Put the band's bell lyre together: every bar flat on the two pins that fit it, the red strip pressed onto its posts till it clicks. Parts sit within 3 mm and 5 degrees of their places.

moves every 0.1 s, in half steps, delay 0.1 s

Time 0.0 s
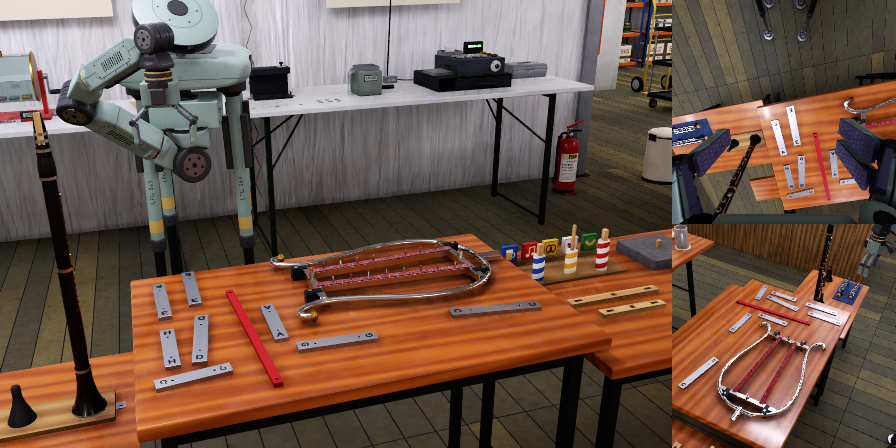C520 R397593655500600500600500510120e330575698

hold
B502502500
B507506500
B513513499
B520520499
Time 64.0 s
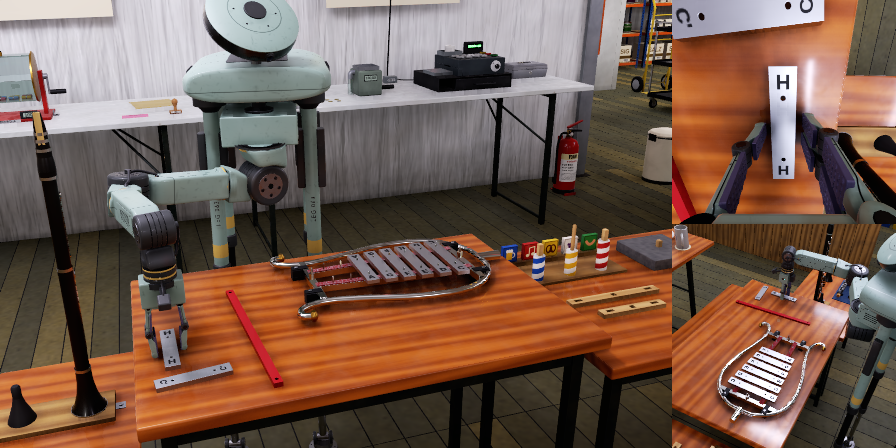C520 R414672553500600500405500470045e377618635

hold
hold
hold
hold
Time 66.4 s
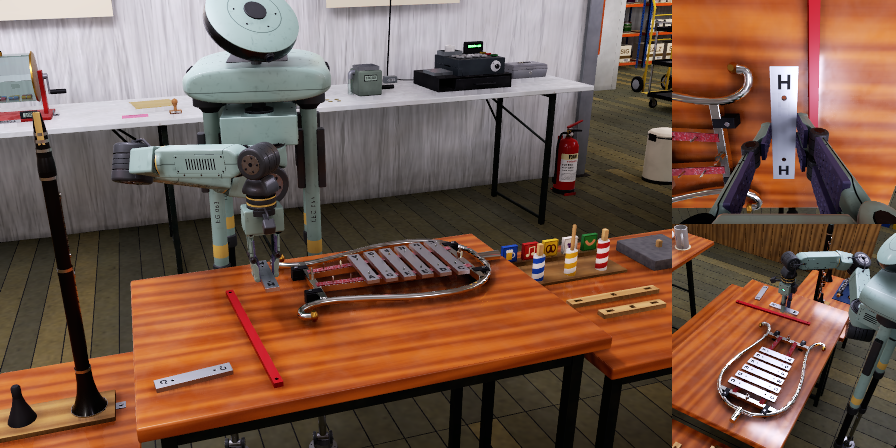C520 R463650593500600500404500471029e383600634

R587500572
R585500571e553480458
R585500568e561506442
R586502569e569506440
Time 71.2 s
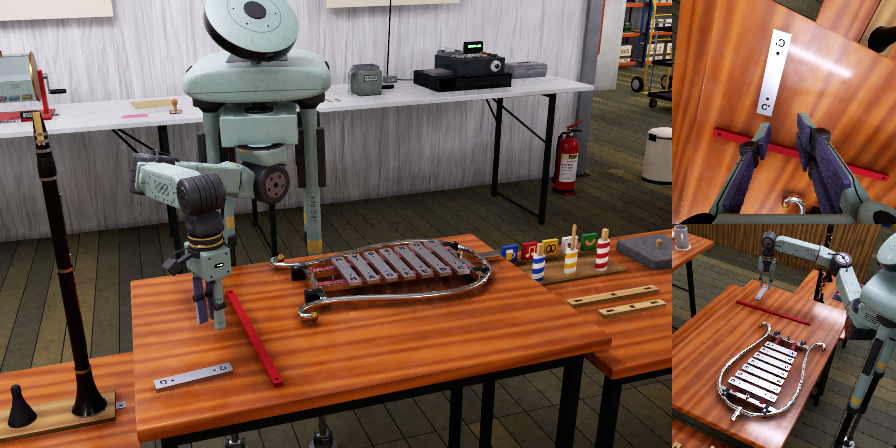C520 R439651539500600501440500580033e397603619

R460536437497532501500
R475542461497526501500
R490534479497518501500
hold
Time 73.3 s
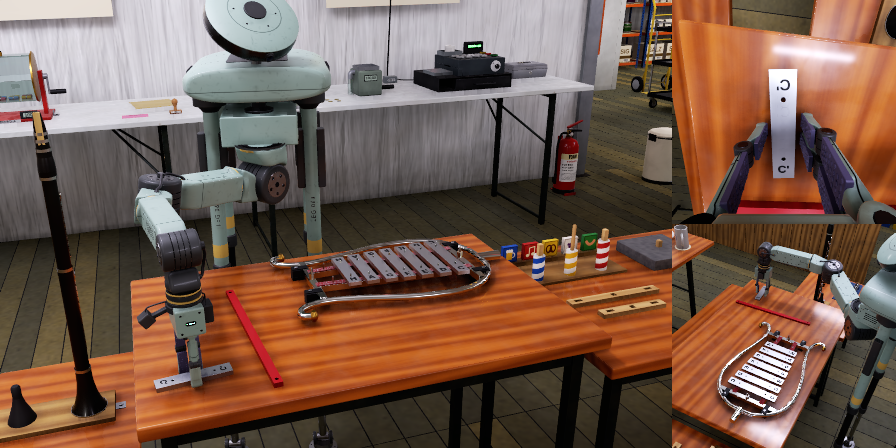C520 R431672527500600500461500592038e401614613

hold
hold
hold
hold
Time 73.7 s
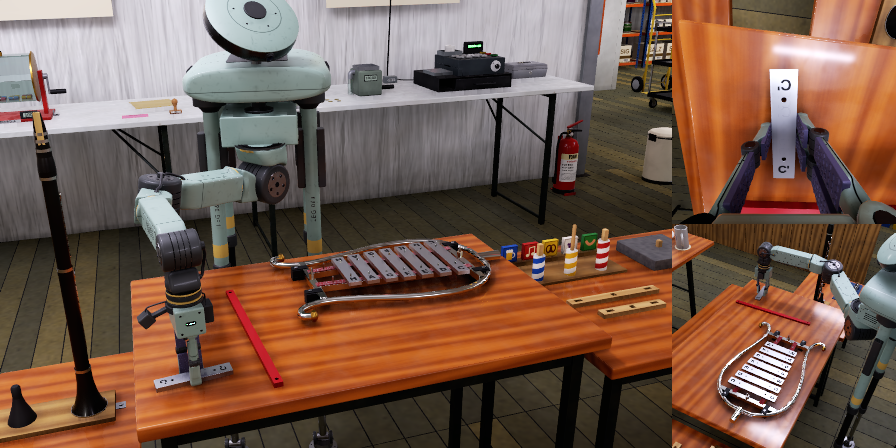C520 R432672527500600500461500592030e401614613

R500494500
R500472500
R503442502
R514418519500494500500
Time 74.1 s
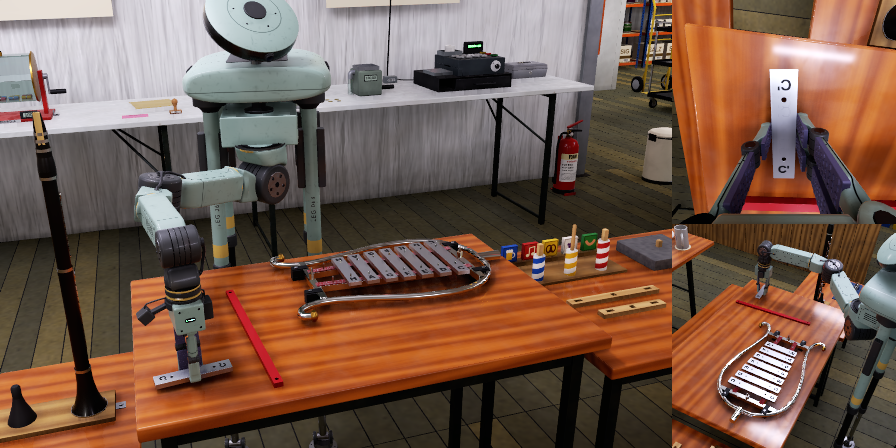C520 R431668527500600500461500592029e401613613

R525412539500488500500
R539428565500476500500
R552450583502464501500
R560474595502456501500
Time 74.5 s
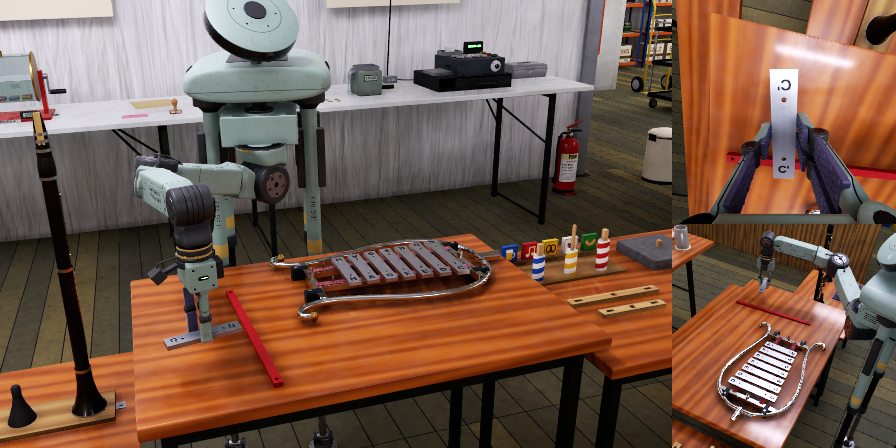C520 R438653537500600499450501586029e399604617

R563488599503454499500
R565494603503452499500
R563498599503454499500e478502519
R564500597501454498500
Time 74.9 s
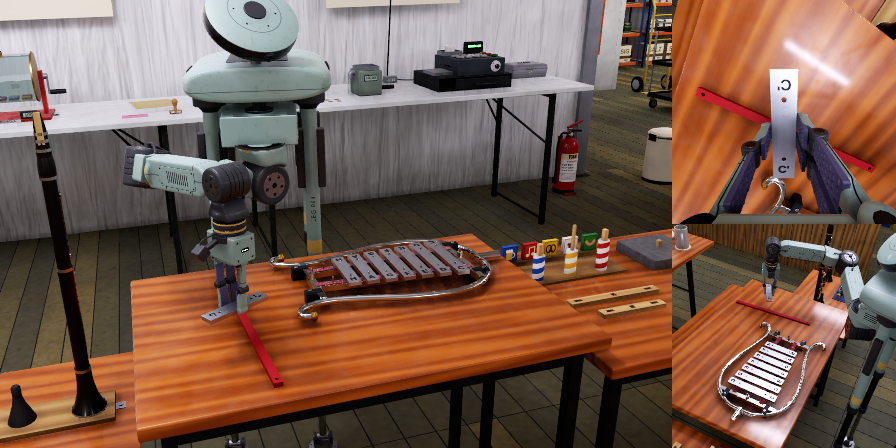C520 R451650557499600499425500566029e392600624

R566502601501454498500
R566500601503454499500
R564500600503454499500
R564500600503454499500
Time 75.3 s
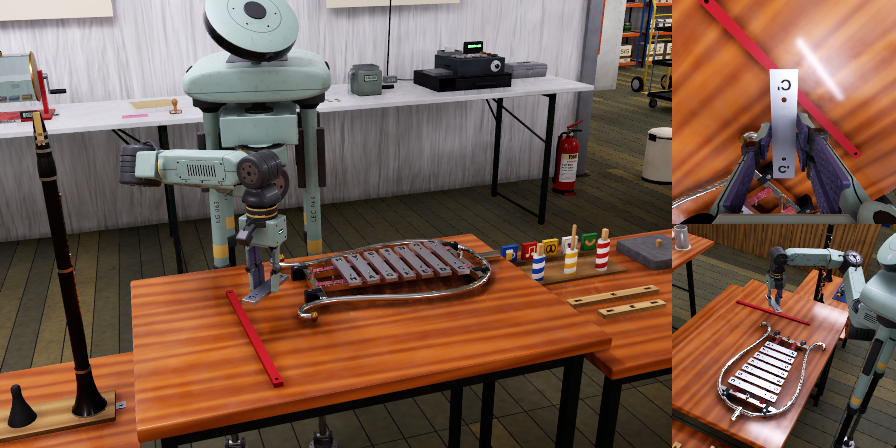C520 R464650578499600499407500538029e389600627

R564500600503454499500
R564500600503454499500
R566502601501454498500e522506476
R565504598501454498500
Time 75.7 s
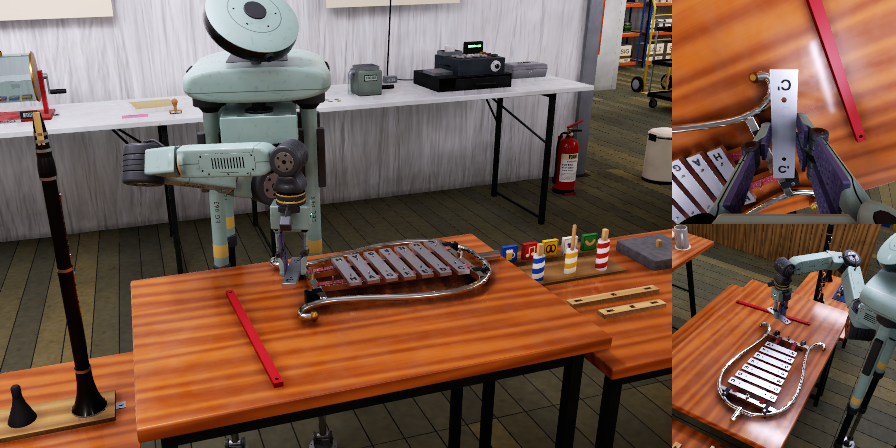C520 R477650599499600499400499506029e391599626

R564506597503454499500
R561510594503460499500
R553516584501470498500
R537528557501484498500
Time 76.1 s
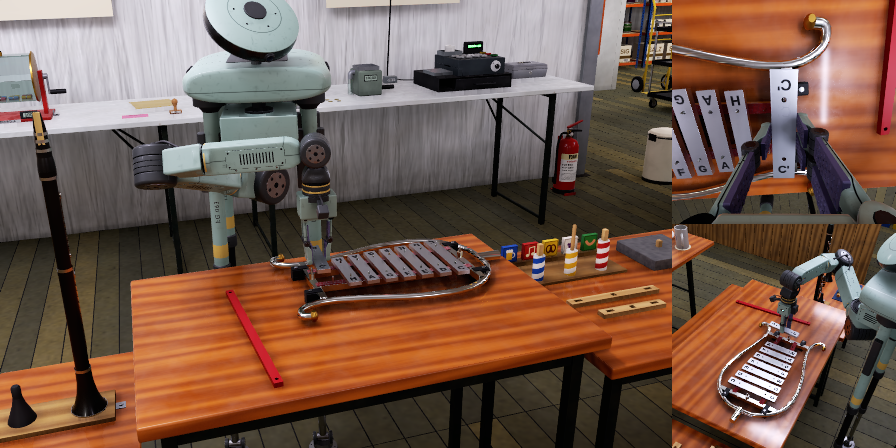C520 R490652618499600499403499476029e399598619

R520536532
R509528513
hold
hold
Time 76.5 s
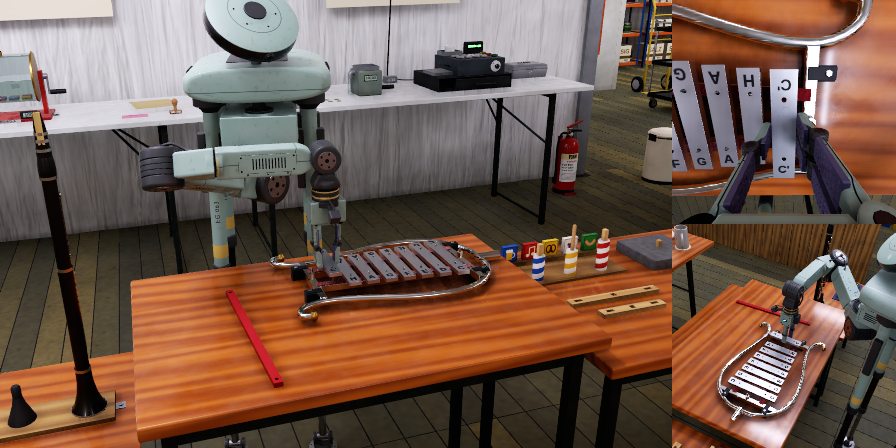C520 R494657625500600500404500472029e404599616

hold
R501510498
R503520499500498500500
R503526499
R501524498
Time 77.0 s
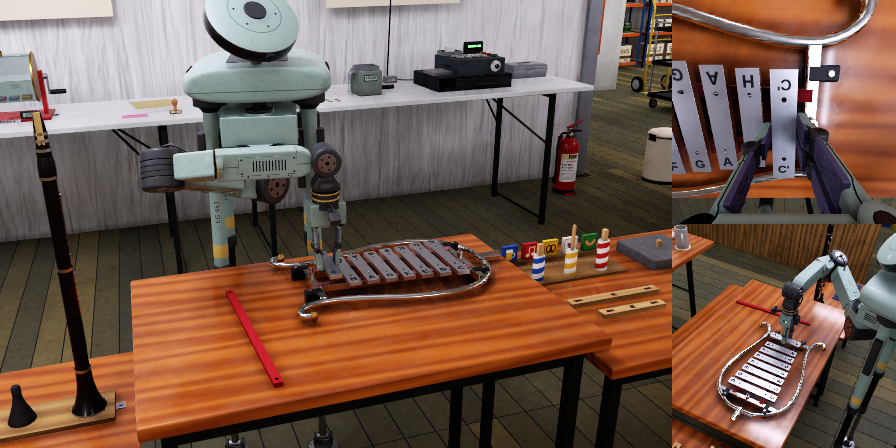C520 R494659624500600500404500471029e404600615

R500522500
R500518500
R500510500
hold
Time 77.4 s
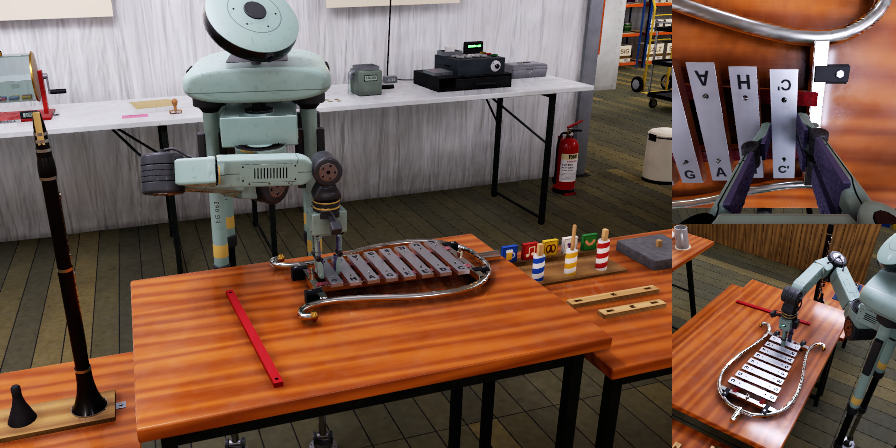C520 R494664624500600500404500471029e404601614

hold
R500502500500500500510
R500502500500500500503
R500486500e500500500
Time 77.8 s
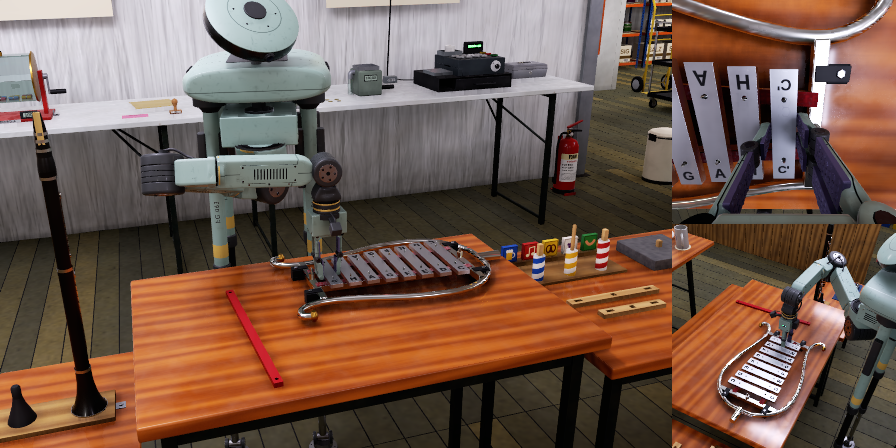C520 R494665624500600500404500471033e404602614

R500458500e500490504
R489440484e487486513
R469440456e468494525
R450452430500498500500
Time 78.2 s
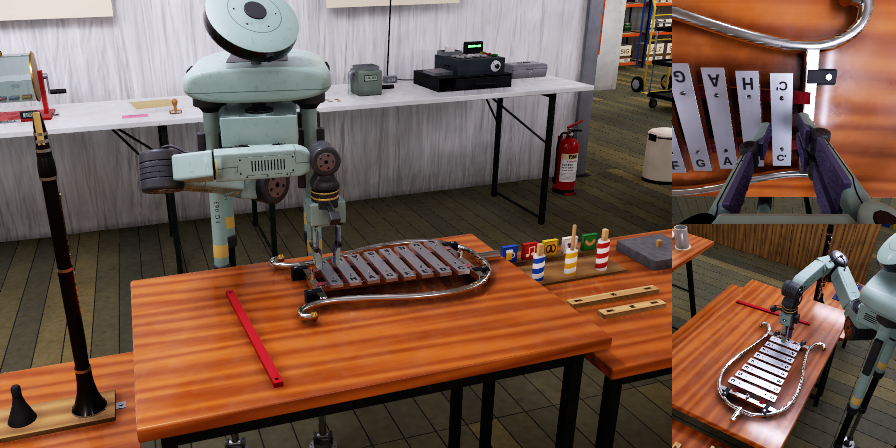C520 R493656622500600500404500471033e403600615

R438470415
R435486409500498500500
R431494404499496502500
R432500405
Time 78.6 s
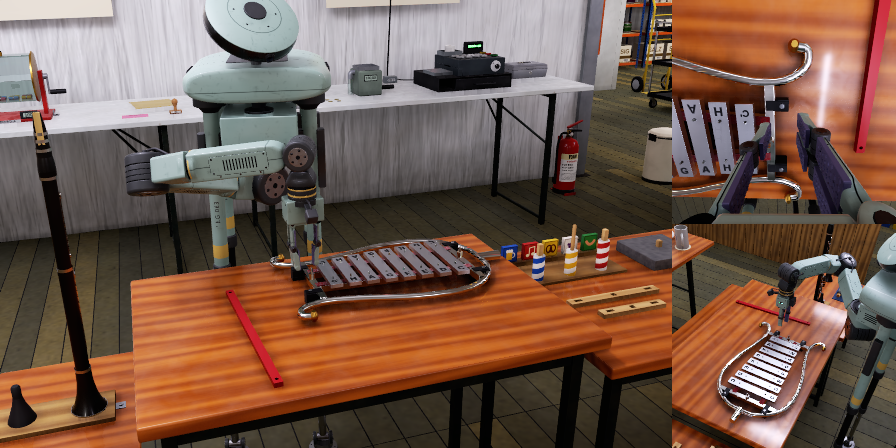C520 R480650605501600500405501469033e393603622

R433500408499498502500e476490527
R431504407499498502500e479486525
R433506408499496502500
R436516407
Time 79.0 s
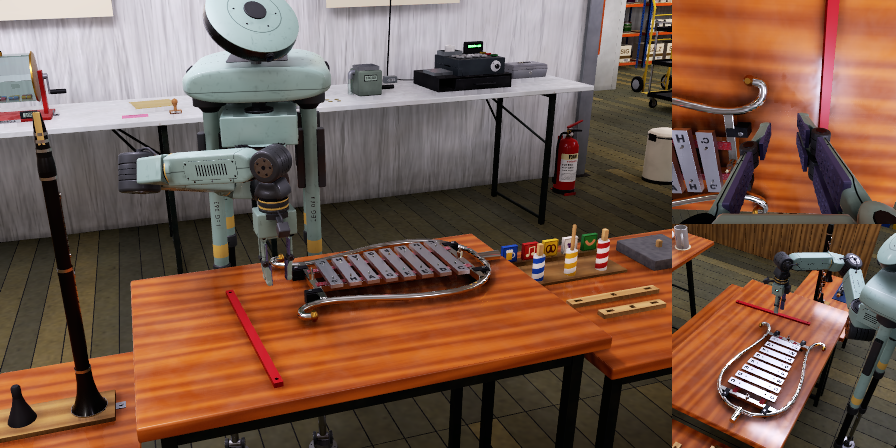C520 R466650585500600501406500467033e387604627

R443526419497498501500
R454536435497498501500
R470542457
R486536477499498502500
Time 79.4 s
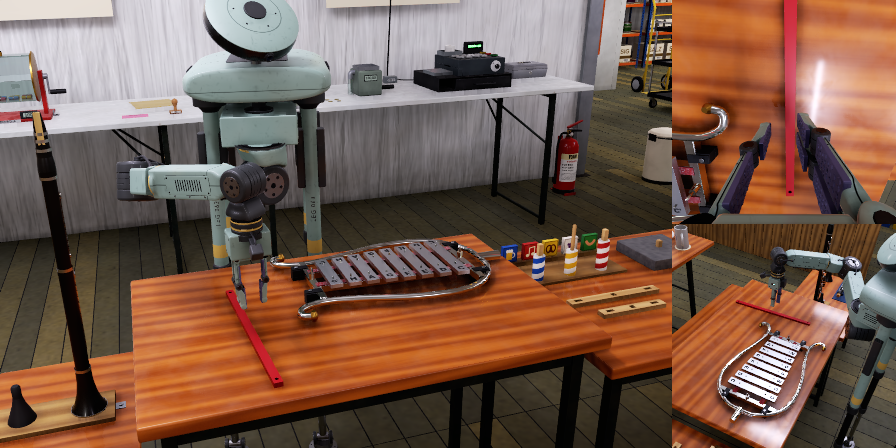C520 R455655571500600501406501466033e386609627

hold
hold
hold
hold
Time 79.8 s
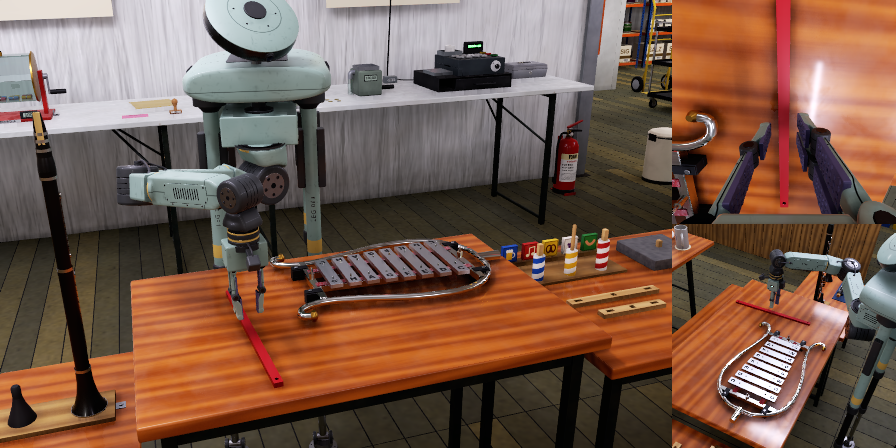C520 R454659568500600500406500465033e386611626

R500522500
R499542502
R499550502
R500546500
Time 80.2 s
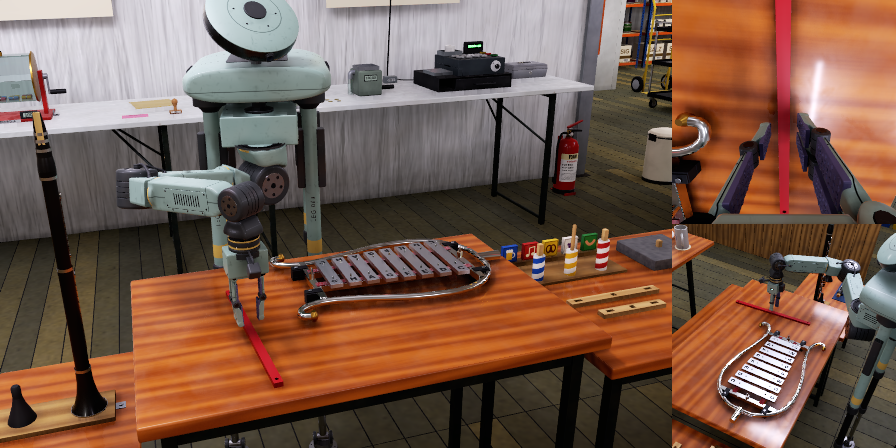C520 R454665568500600500406500465033e385613626

R500536500
R500524500
R500512500
hold
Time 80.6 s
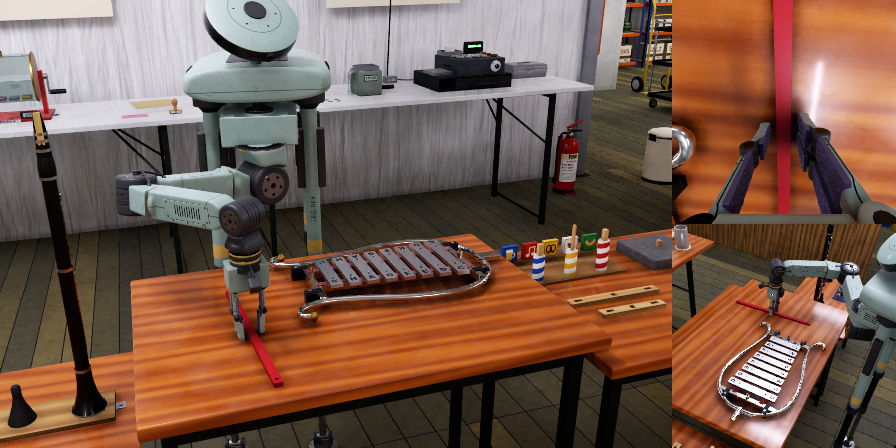C520 R454672568500600500406500465033e385616626

hold
hold
R500500500500500500475
hold
hold
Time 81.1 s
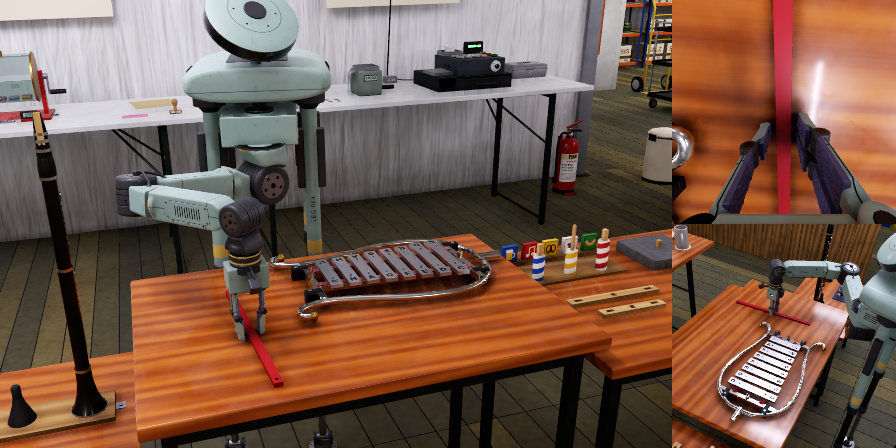C520 R454672568500600500406500465030e385617626

hold
hold
hold
hold
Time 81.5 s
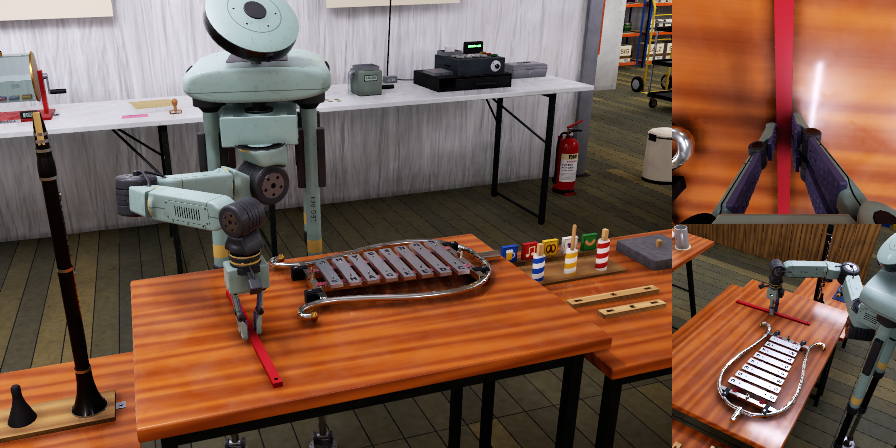C520 R454672568500600500406500465018e385617626

hold
R500486500
R500458500
R504432505
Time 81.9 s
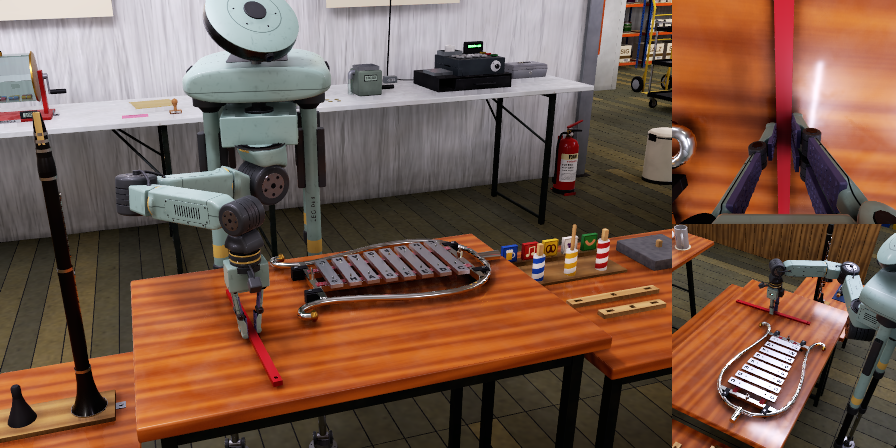C520 R453670568500600500406500465017e385616626

R512414510498498499500
R525420523500490500500
R543438537500478500500
R557458548500468500500
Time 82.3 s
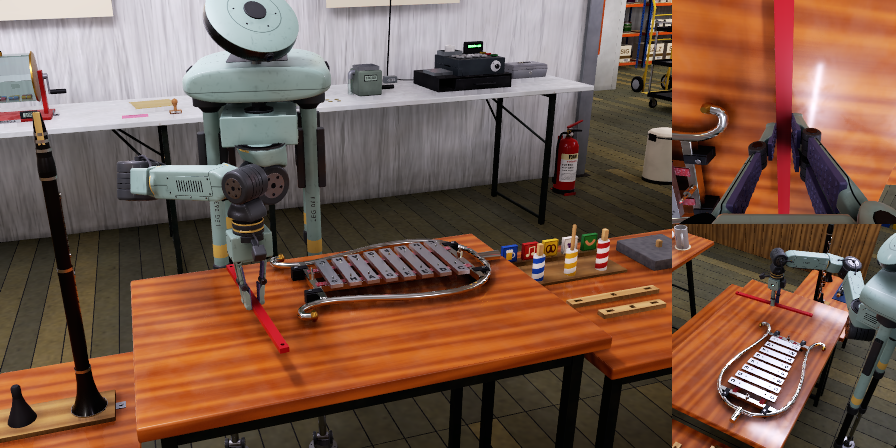C520 R457654572500600500408500460017e386608627

R563474554500462500500
R563484557502460501500e524500477
R565492558503460499500
R566496556501462498500
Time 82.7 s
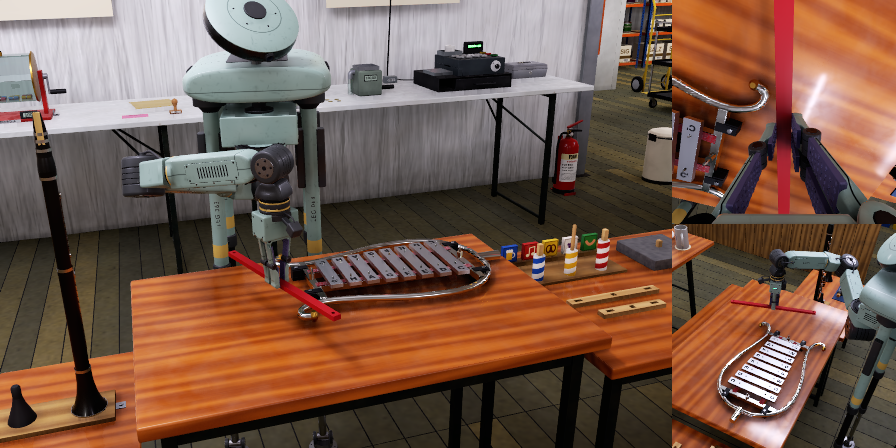C520 R470649583499600499422499437017e390605623

R566498556500462500500
R567500559500460500500
R568500560501460498500
R566500556501462498500
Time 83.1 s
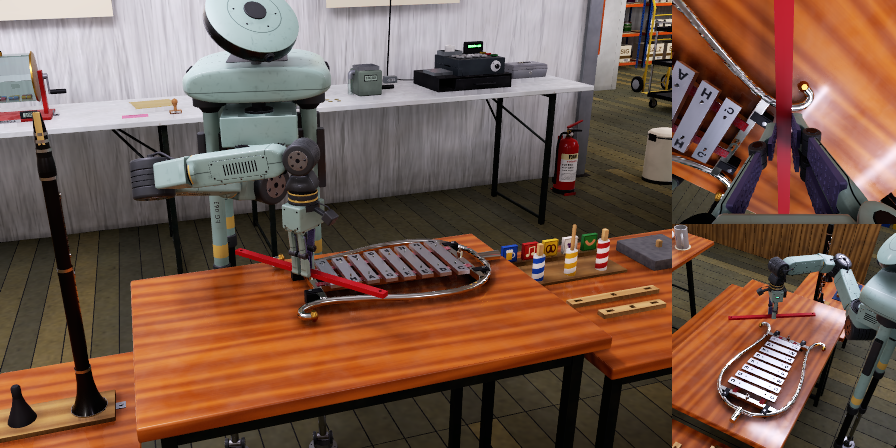C520 R484649595500600499443499418017e397605618

R566500556500460500500
R565500558500462500500
R567498559500460500500
R565498558503462499500
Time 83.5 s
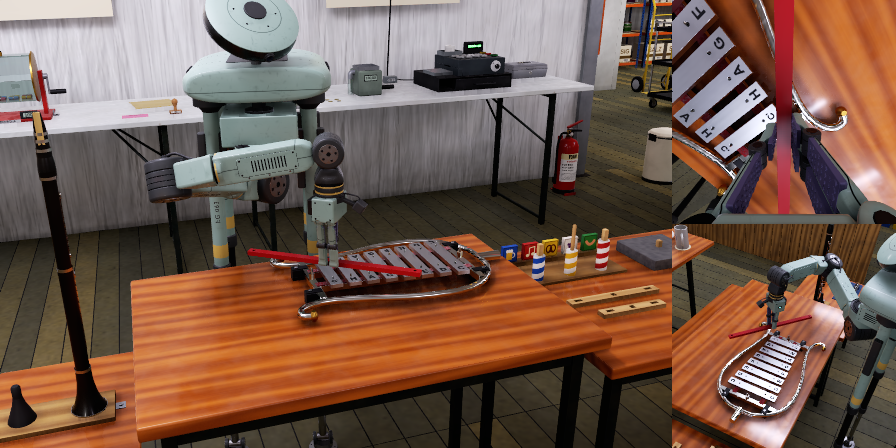C520 R498649607500600499468499405017e408604611

R566500556503462499500
R568502557501460498500
R566502556500460500500
R565502558500462500500
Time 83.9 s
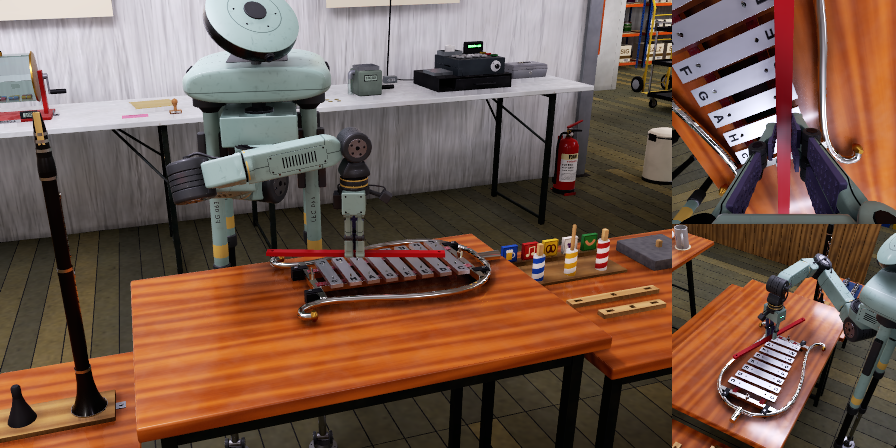C520 R512649619500600500497500400017e422603605

R565502558500462500500
R563506554501464498500
R557510548501472498500
R545518541501482498500e558512492
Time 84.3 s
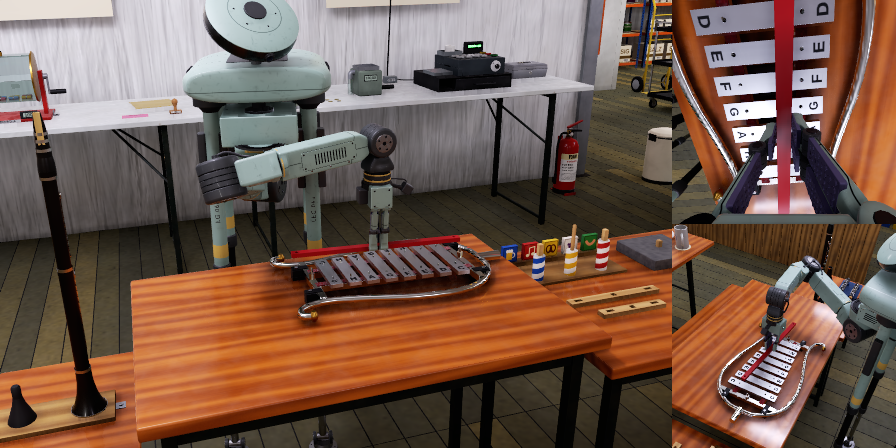C520 R525650631500600500523500403017e439602602

R529530525
R514530511
R506516506
hold
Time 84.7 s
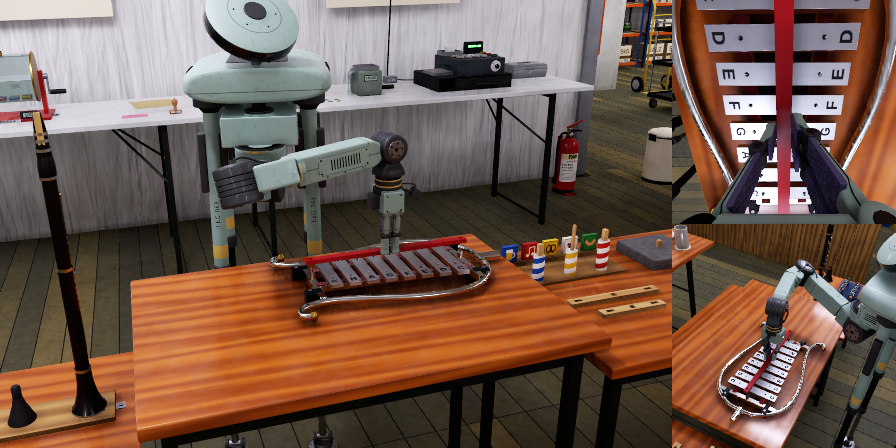C520 R530655635500600500528500404017e448604600

hold
hold
R500508500500498500500
R500514500
R500518500
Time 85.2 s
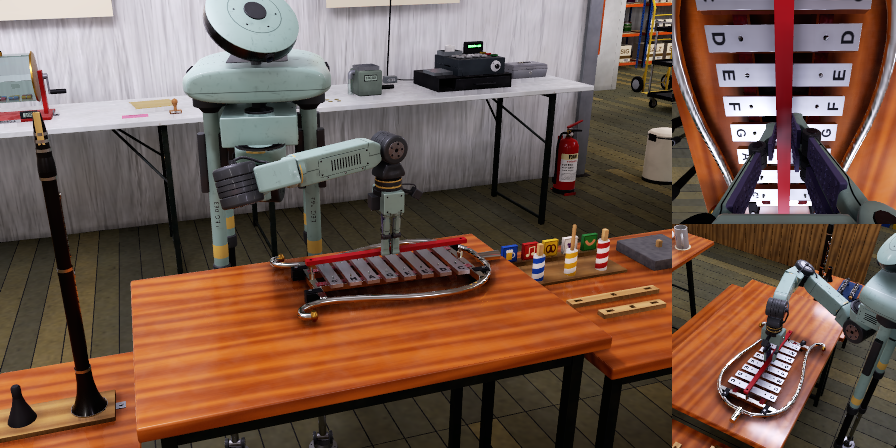C520 R531656636500600500529500404017e448604600

R500518500
R500516500
R500514500
R500512500
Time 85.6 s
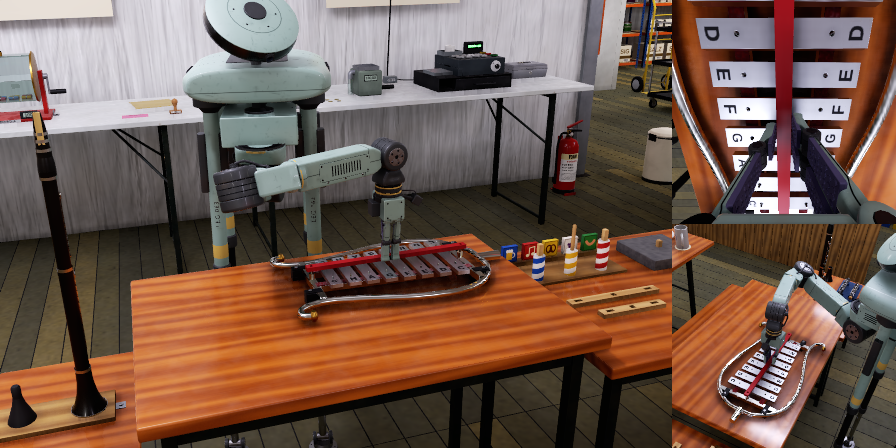C520 R531660636500600500529500404017e448606600

R500510500
hold
hold
R500508500
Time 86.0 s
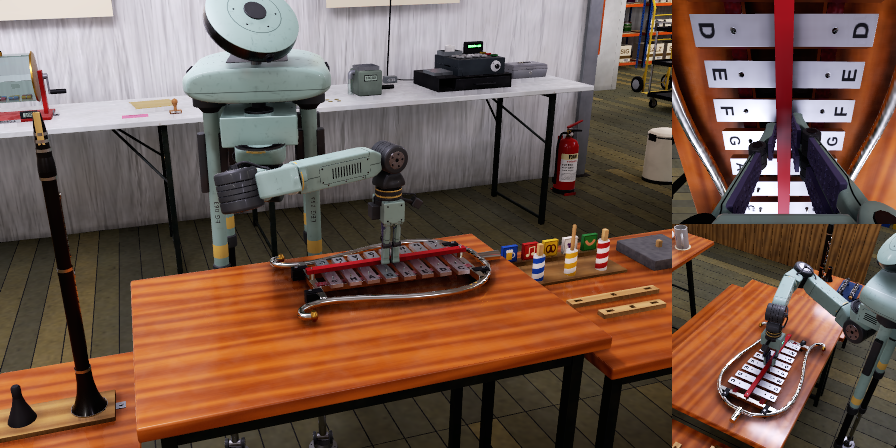C520 R531661636500600500529500404017e448607600

R500514500
R500518500
R500524500
R500526500
R500528500
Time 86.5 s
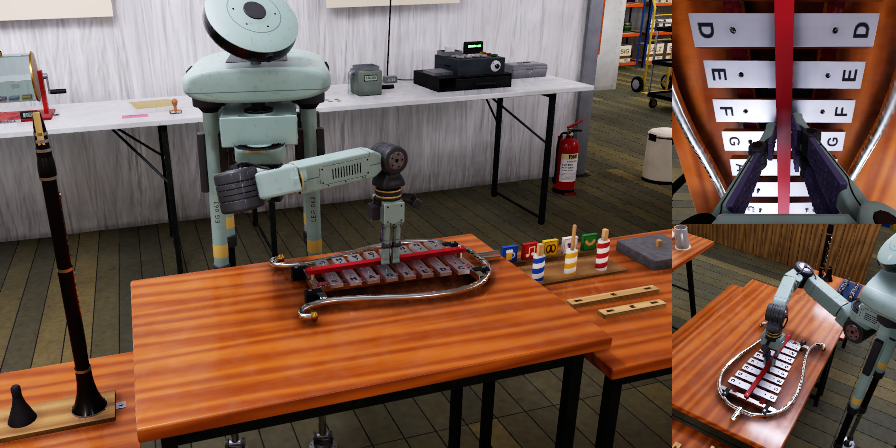C520 R531661636500600500529500404017e448607599

R500530500
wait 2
R500520500
R500510500
R500502500
R500496500
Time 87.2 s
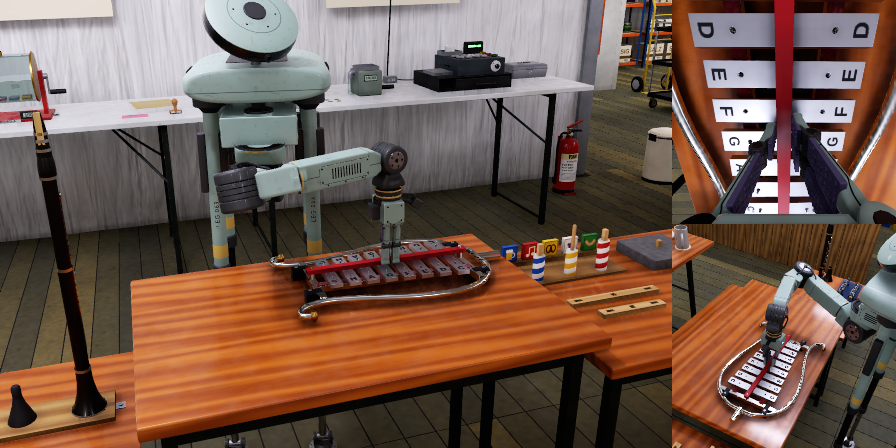C520 R531661636500600499529499404017e448607600

hold
R500494500
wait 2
R500496500500500500522
hold
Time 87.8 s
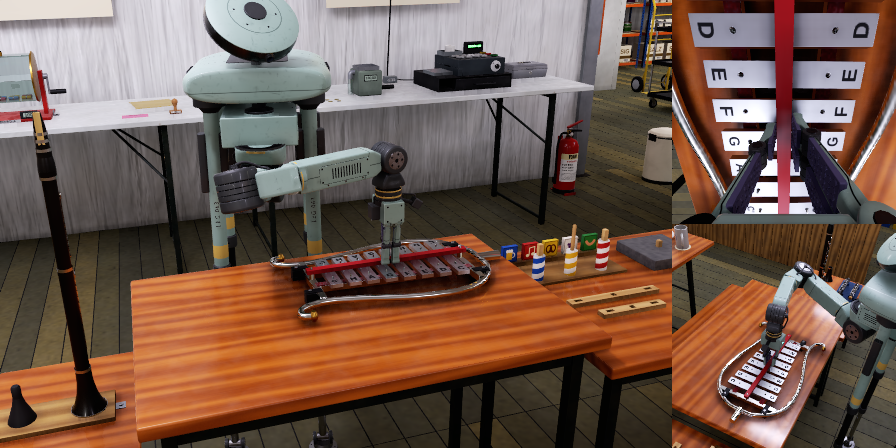C520 R531661636500600499529499404018e448606600

hold
hold
hold
hold
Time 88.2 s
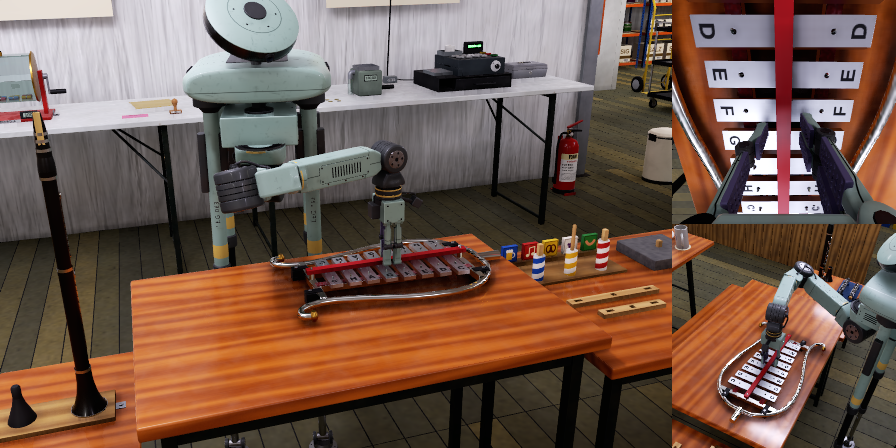C520 R531661636500600499529499404040e448606600

R500488500
R500464500
R500438500
R500422500
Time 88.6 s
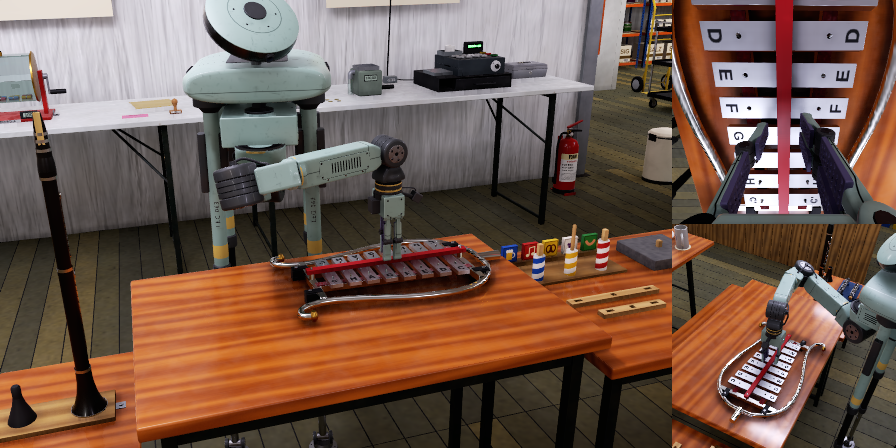C520 R531656636500600499529499404040e448605600

R500414500
R500416500
R500428500
R500444500
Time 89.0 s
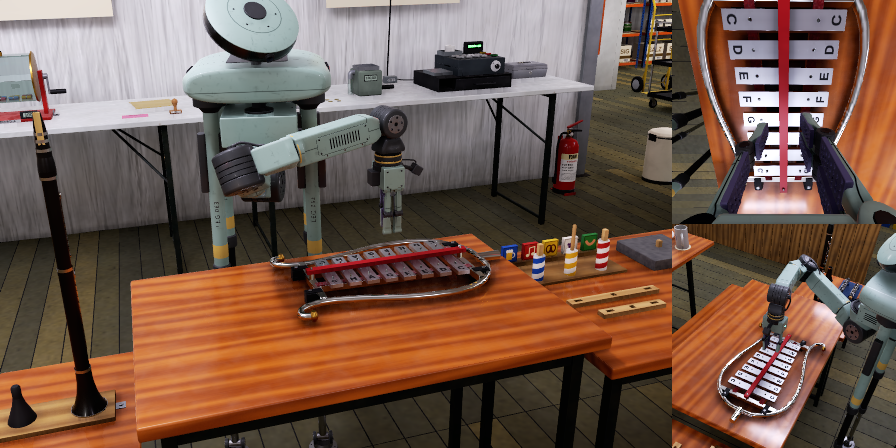C520 R531639636501600499529499404040e448597603

R500464500
R500484500
hold
hold
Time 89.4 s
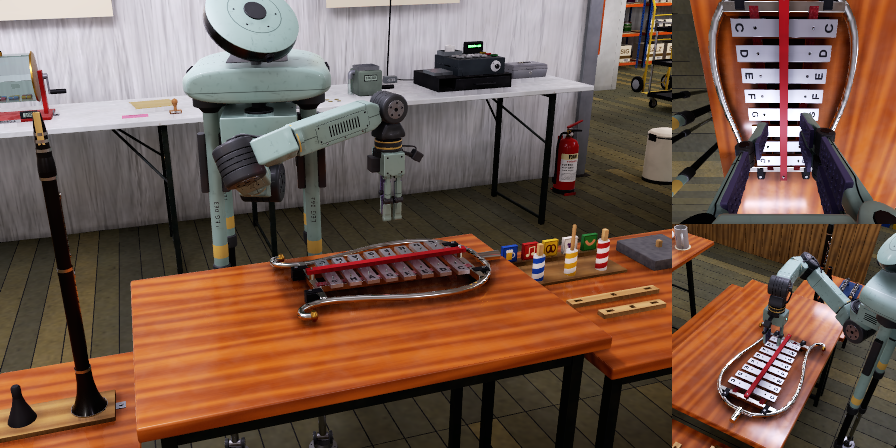C520 R531632636500600499529499404040e449593604

hold
R500500500
hold
hold
